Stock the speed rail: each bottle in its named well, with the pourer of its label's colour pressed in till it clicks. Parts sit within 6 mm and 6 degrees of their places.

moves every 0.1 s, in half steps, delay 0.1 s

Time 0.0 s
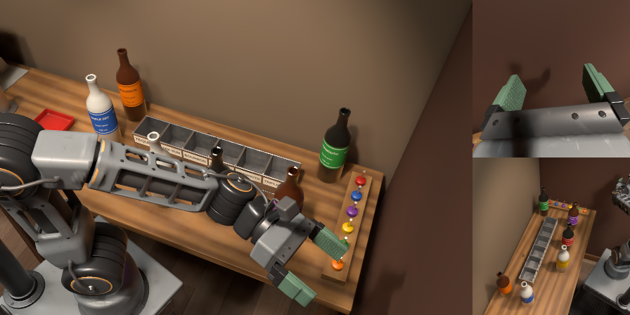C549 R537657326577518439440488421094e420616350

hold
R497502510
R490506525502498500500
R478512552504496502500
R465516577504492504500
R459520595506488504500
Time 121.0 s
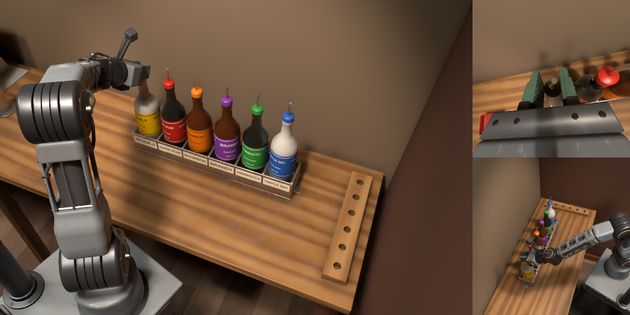C549 R435685489537552577590501456028e429620378

R502492500
hold
R500490498
hold
hold
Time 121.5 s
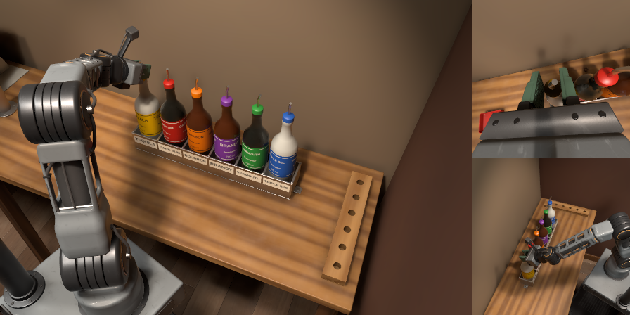C549 R435684490537555575590499456028e429620377

hold
hold
R500496498500500500517
R500498498
hold
R500502496
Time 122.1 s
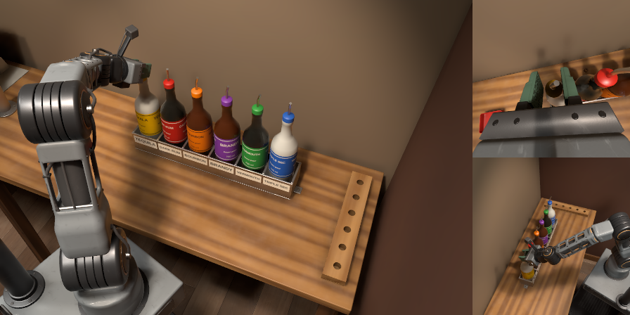C549 R435683490537555575590499456040e429619377

R500504498
R498500496500500500515
R493488486
R488476475
R477460454
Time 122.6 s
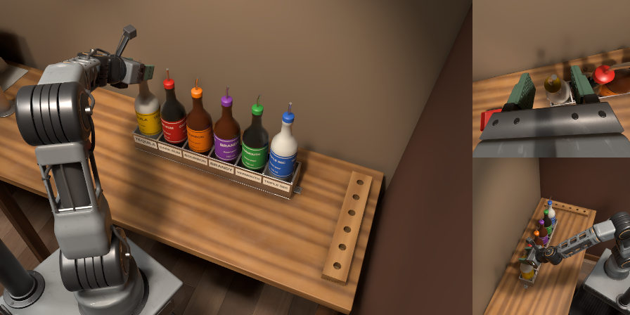C549 R433680485537555575590499456060e429618374

R467450432
R460446419
R460448417
R463458426
R470468438
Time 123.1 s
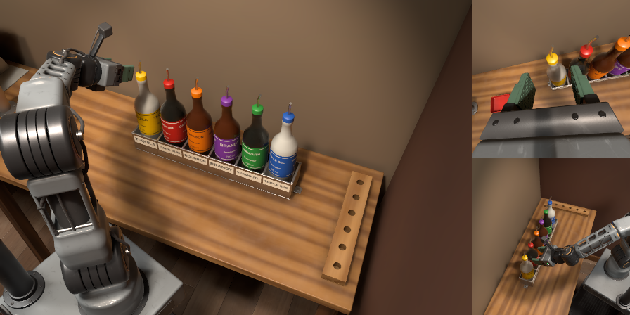C549 R425668467537554575590499456060e432615353

R479480457
R488488475
R495496490
R498500496
hold
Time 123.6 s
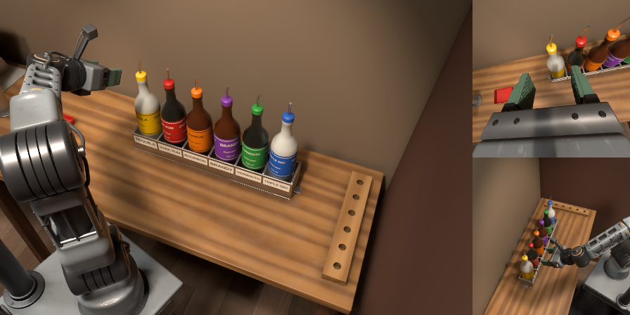C549 R422665460537555575590499456060e434615348

hold
hold
hold
hold
hold
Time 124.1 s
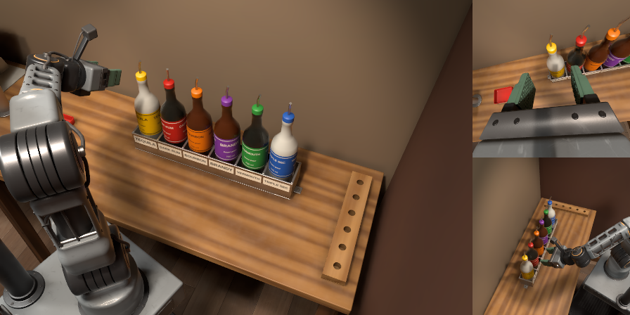C549 R422665460537555575590499456060e434615348

hold
hold
hold
hold
hold
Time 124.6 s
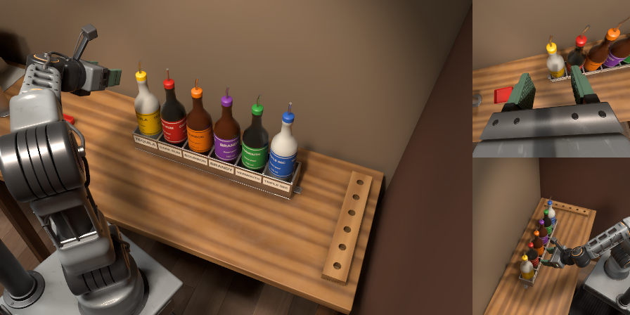C549 R422665460537555575590499456060e434615348

done
